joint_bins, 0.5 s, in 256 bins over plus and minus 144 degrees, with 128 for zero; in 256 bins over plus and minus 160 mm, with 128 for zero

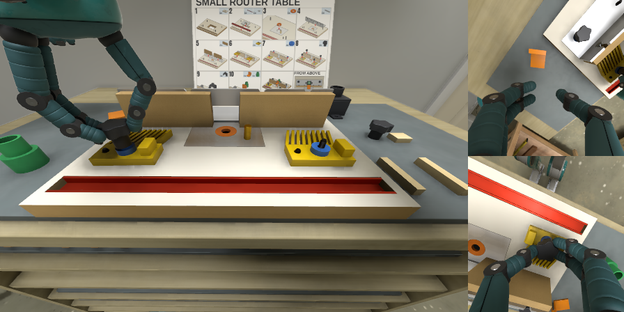R joints 101 9 -64 88 -102 100 160, 367 149 89, -2 1 -100, -44 90 1, 21, tips 0 -20 145, 12 19 146, -12 19 147. L joints 103 76 -72 92 -80 93 -102, 530 303 179, -1 1 -100, -79 -61 0, 31, tips 0 24 145, 12 -24 147, -12 -24 147. Torso joints 431. Base. Head 0 38. Camera 189 0 178, 79 0 -62, 0 -100 0

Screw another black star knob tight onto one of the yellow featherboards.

128 128 128 128 128 128 131 64 128 108 135 128 145 133 128 146 133 128 128 128 128 128 128 128 63 128 128 128 128 128 128 128 128 128 128 128 128 128 128 128
